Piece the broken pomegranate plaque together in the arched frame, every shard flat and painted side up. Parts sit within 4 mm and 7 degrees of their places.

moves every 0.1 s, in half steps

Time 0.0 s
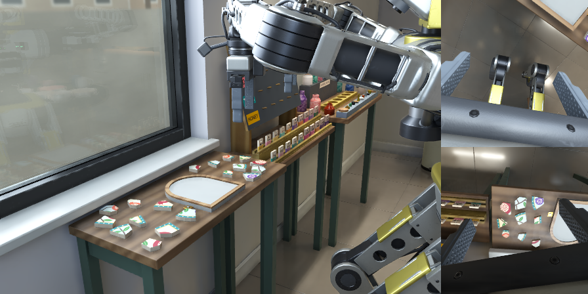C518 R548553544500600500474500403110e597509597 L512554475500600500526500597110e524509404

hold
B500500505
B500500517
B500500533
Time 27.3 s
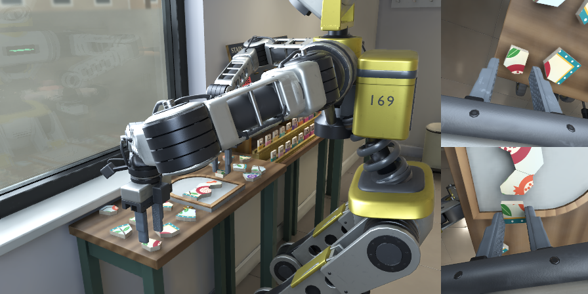C518 R498608524500600500408500538027e528531586 L460611445499600500546501589041e486537380

R500506500500502500500 L501502501
R500514500500504500500 L501506501
R500516500 L500510500501498499500
R497512500 L500510500
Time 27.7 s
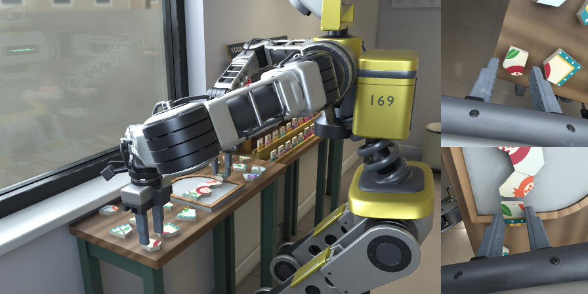C518 R498610525500600500408500540027e528533586 L460613445500600500545500589041e486538381

R499508499 L500508500
R497506497 L500508500
R497504497 L500508500
R499502499 L500508500
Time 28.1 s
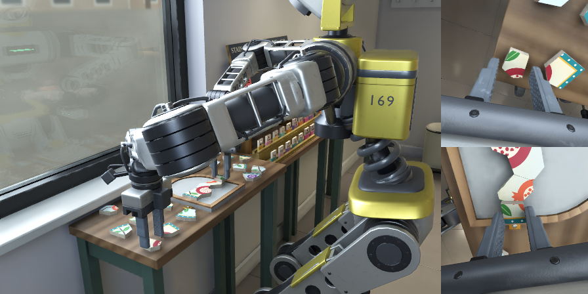C518 R497612524500600500408500540027e528534585 L461615445500600500545500589041e486538381

R500504500 L500510500
R500508500 L500510500
R500508500 L500508500
R499506501
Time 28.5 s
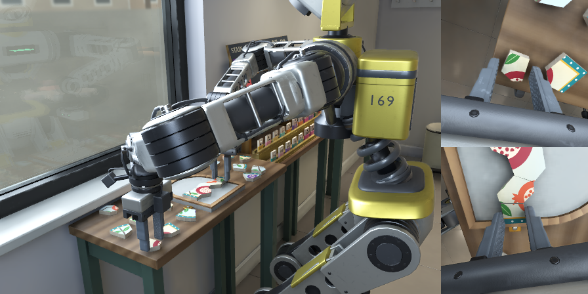C518 R497613524500600500408500540027e528535585 L460616445500600500545500589041e486539381

R500504503 L500502500
hold
hold
hold
R500500500500500500510 L500500500499500499485
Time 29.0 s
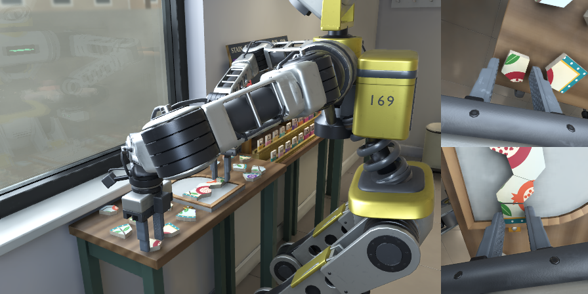C518 R497613524500600500408500540027e528535585 L460617445500600500545500589041e486539381

R500500500500500500505
hold
hold
R500494500 L500494500500500500495
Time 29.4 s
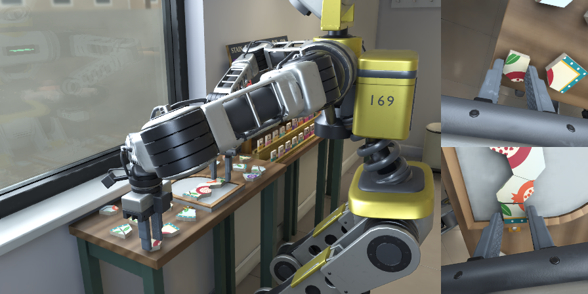C518 R497613524500600500408500540032e528535585 L460617445501600500545500589029e485539382

R500486500 L500482500
R501476504 L503470503501504501500
R504468510500498500500 L507462513501512501500
R510472524500494500516 L516458532500532500500e485484513
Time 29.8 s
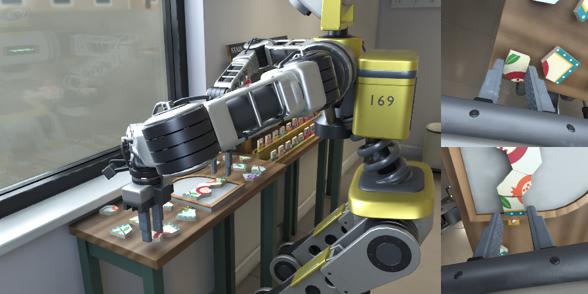C518 R498609525500600500408500540032e529532587 L461611446500600500548500587029e486538381

R518486542500490500500 L529456556499556499500e469492532
R524498559500486500500 L541466576499576501500e458500549
R528502572500482500500 L548486591500592500500e447506572
R531500577500482500500 L551496600500600500500
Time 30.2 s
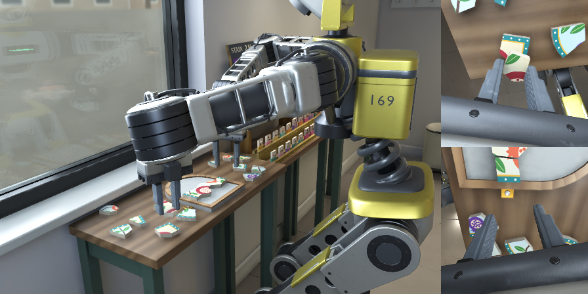C518 R502607537500600500405500530048e539530595 L469604462500600500587500549029e477537391

R532500579500482500500 L555500601500602500500
R532500579500482500500e574486538 L555500601500602500500
R532500579500482500500 L553500601500602500500
R531502577500482500500 L553502601501602499500
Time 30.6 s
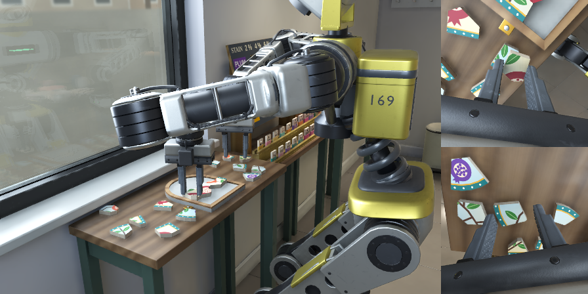C518 R509607555499600500401499516048e556527605 L481604484499600499596500474029e467539415

R532508579501482499500 L554506600501602499500
R530510573501484499500 L551510594500596500500e492502612
R527514565501486499500 L545514583500586500500e500498600
R521514551500488500500 L534514563501566499500
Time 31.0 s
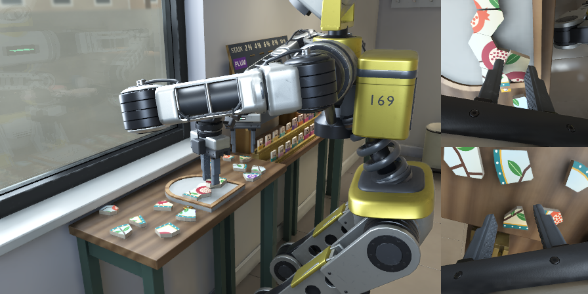C518 R516609571500600500400500504048e571528609 L492606505500600499555499416029e465540439

R513512532500492500500 L520512539503542500500
R506508514 L509508520501520501500
R501504504 L504504507500506500500
L501500501
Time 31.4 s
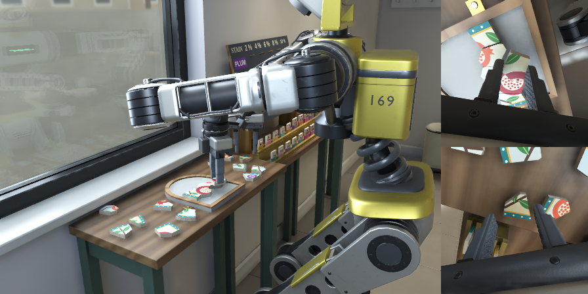C518 R518611575500600500400500501048e575529609 L495608510500600500537500407029e466541446

hold
hold
R500504500 L499506499500502500500
R500510500 L499512499501504499500
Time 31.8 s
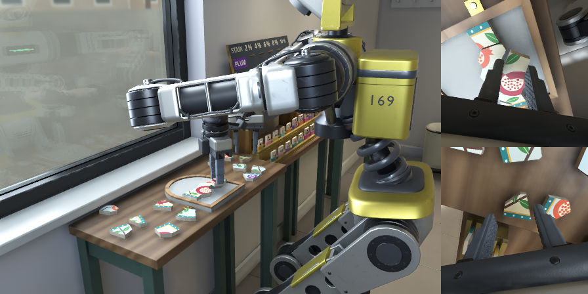C518 R518612575500600500400500501048e575529609 L495609510500600500536500407029e466541446

R500512500 L497516500
R500512500 L496514501501502501500
R499512501 L494512503506500503500
R497512500500498500500 L494510503509500503500
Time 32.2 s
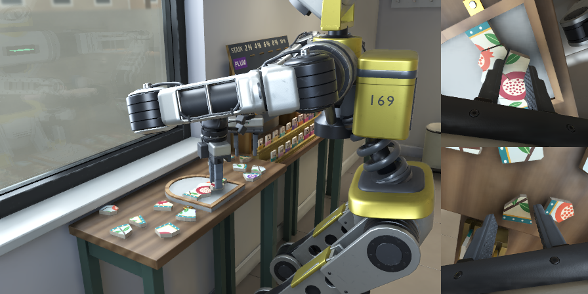C518 R517614576500600500400500501048e574530609 L494612511499600503535503406029e466543444

R499510499 L496506501510500504500
R501510499500500500500 L497504500510500504500
R501508499 L497502500509500503500
R500506500 L497502500
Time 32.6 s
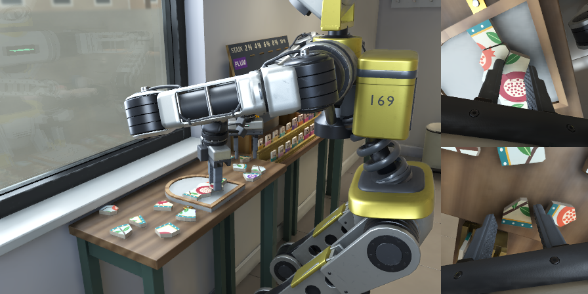C518 R517616575500600500400500500048e574531609 L493613511497599510535510407029e466544441

L497502500501500501500
hold
hold
R500498500500500500485 L500500500500500500510
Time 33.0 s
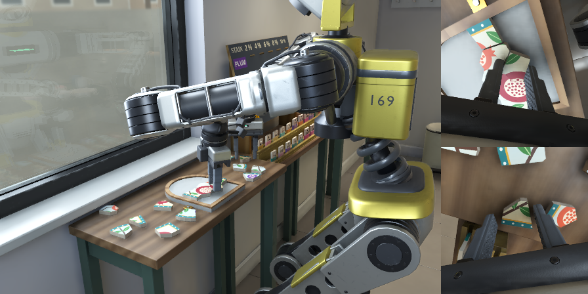C518 R517616575500600500400500500048e573531609 L493613511496599510535511407030e466544441

L500500500500500500505
R500500500
hold
R500498500500500500495 L500498500
R500488500 L500490500
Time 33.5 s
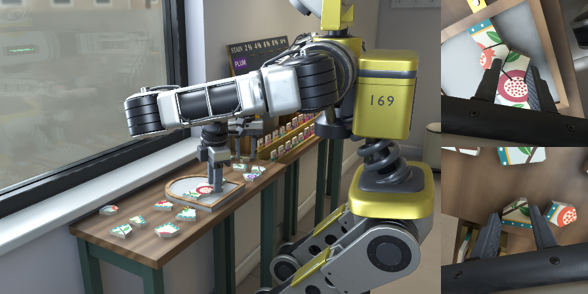C518 R517616575500600500400500500038e574531609 L493613511496599510535511407034e466544441

R499476499500502500500 L500482500
R498466490500508500500 L494474497500502500500
R494460475500518500500 L489472492499506499513
R488456449500540500500e469482495 L476482485494512497500
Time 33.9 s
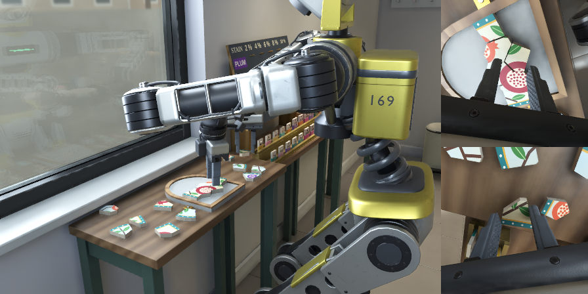C518 R517609573500600500400500507038e574529609 L492608510497599510533510406040e465541439

R480460423500560500500e440480490 L463494478491518497500
R476476404500574500500 L450500471490522499500
R474492392500584500500 L443500467490526499500
R473500387500588500500 L443500467493526499500
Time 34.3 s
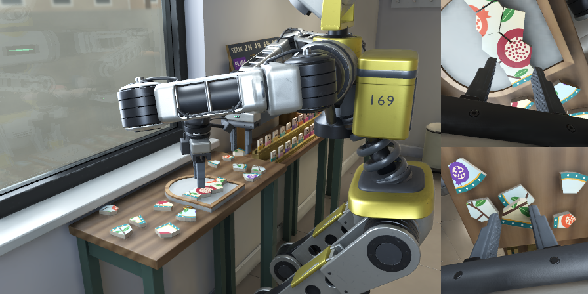C518 R512604553500600501418500557038e557527605 L482607504499600503517503402047e464538434

R471500386500590500500e393510449 L443500467494526500500
R471502386499592501500e394514437 L441502466494528500500
R473506384499594501500e404520429 L440506467497528500500
R476510393499586501500 L446512470500524500500
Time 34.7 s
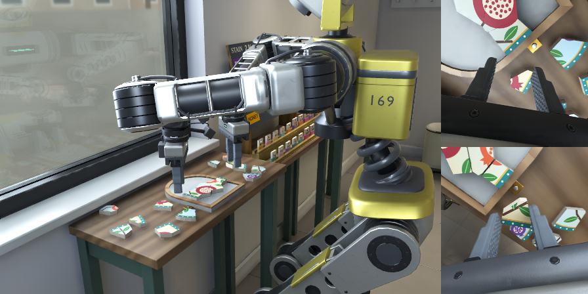C518 R506605528500600500472500596038e534531591 L469608497500600500497500400047e464537427

R477514406499574501500 L453514474501522501500e502496477
R483516434499554501500 L466514484500516500500
R489514462500532500500 L479512490500510500500
R494508483500516500500 L491510494
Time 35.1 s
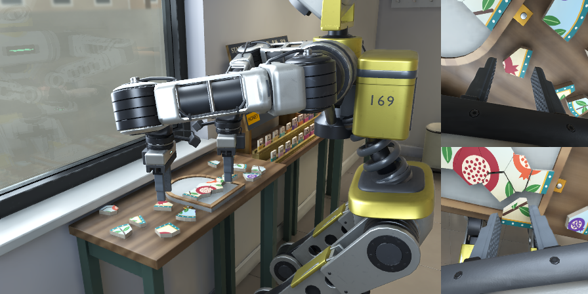C518 R502608512500600500513500599038e523535579 L461611493500600500484500401047e465537423

hold
hold
hold
hold
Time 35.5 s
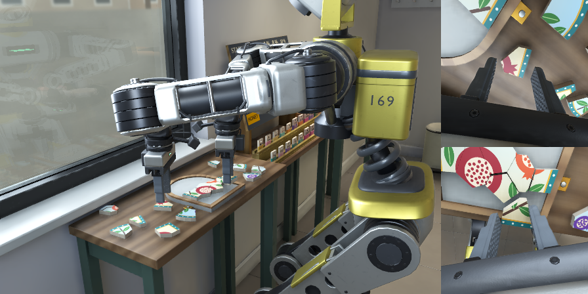C518 R502608512500600500516500599038e523536578 L461611492500600500484500401047e465537423

R501506501 L500504500
R504512501 L500508500
R503516500 L500510500
R500514500 L500508500
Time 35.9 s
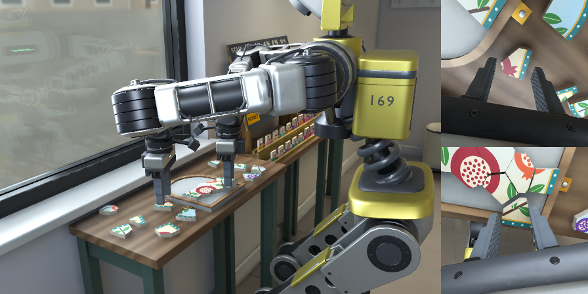C518 R503611512500600500516500599038e523537578 L461613492500600500484500401047e465538423

R497510503 L500508500
R496506504 L500508500
R497502506 L500508500
R499502504 L500510500
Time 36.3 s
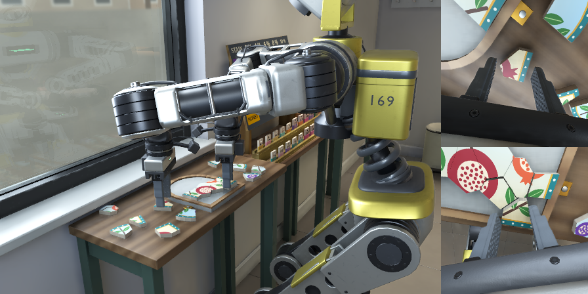C518 R502612513500600500516500599038e523538579 L461615492500600500484500401047e465539423

R499504501 L501510501
R499508499 L501510501
R500508497 L500508500
R500506497
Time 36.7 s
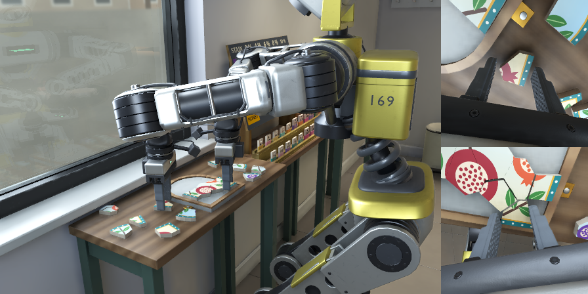C518 R502613512500600500515500599038e523539578 L461617493500600500484500401047e465540424

L500502500
R499500499
hold
hold
R500500500500500500510 L500500500500500500485
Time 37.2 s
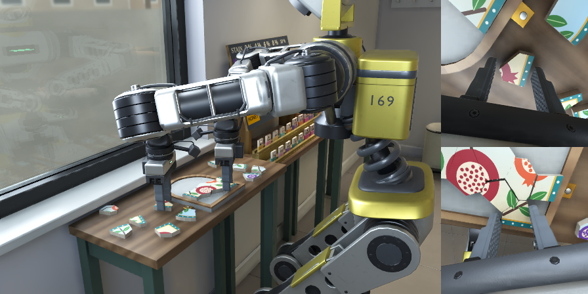C518 R502614512500600500515500599038e523539578 L461617493500600500484500401047e465540424

R500500500500500500505
hold
hold
L500498500
R500492500 L500488500500500500495
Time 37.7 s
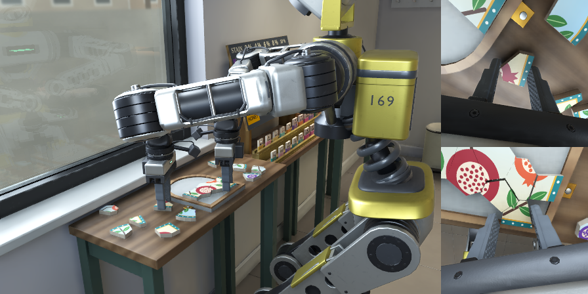C518 R502614512500600500515500599043e523539578 L461617492500600500484500401037e465540424

R501482501 L501476501
R509470511500504500500 L509464503500492500500
R517466525500508500507 L521458507500478500500
R533478552500516500500 L550456515500454500500
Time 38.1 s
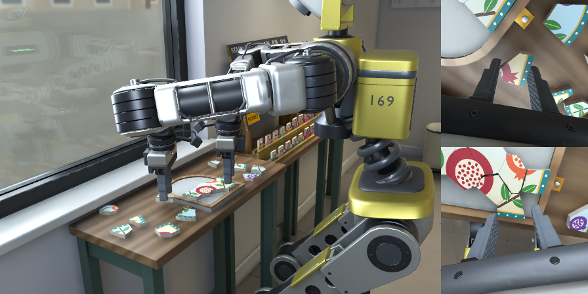C518 R503608515500600500518500598049e525536581 L463610493500600500492500400037e465537423

R551492577500524500500 L573460523500432500500
R562500594500530500500 L588476527499418499500e496494535
R567502601500534500500 L595492528499410499500
R565508599500532500500 L594506527500412500500
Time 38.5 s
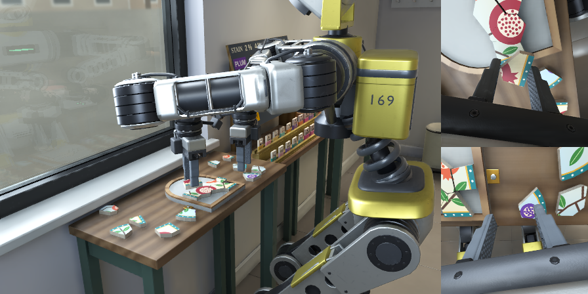C518 R516607534500600500539500592050e544534598 L481604499500600500548500412037e464536430

R560516591500528500500e617498555 L585516527500418500500
R545518566501520499500e585498532 L563518519500438500500
R526516539501512499500e553502517 L537518511499462499500
R510512518501506499500e523502508 L516512504501482499500
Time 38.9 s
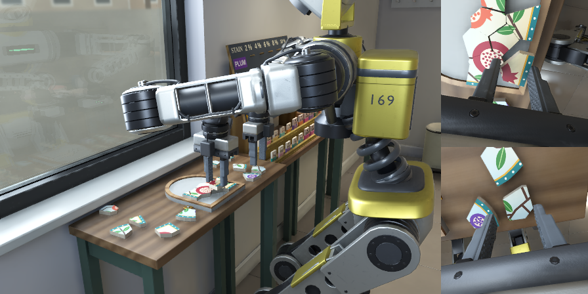C518 R526610549500600500553500585050e563534607 L495608503500600499582500443037e465541439

R504506507e506500503 L506504503501494499500
L500500500
R500500500500500500500
hold
hold
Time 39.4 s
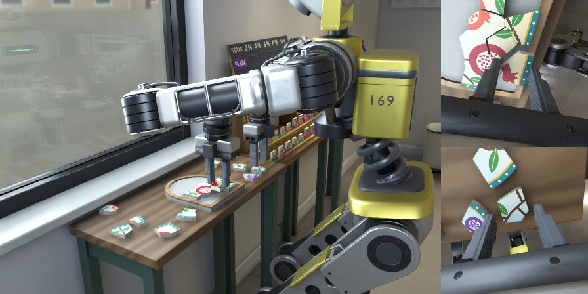C518 R526611550500600500554500584050e564534607 L496608503500600500584500445037e465542439

R500502500 L500506500
R500506500 L500512500
R500508500 L500514500
R500508500 L500514500
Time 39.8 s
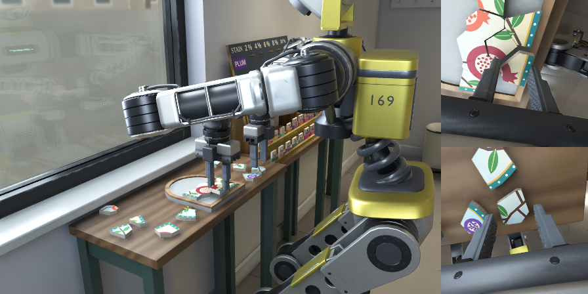C518 R526612550500600500554500584050e564535607 L496610503500600500584500445037e465543439

R500508500 L497510503500500503500
R499510499 L497506506
R499510499 L497502506503500503500
R500508500 L497502506504500504500
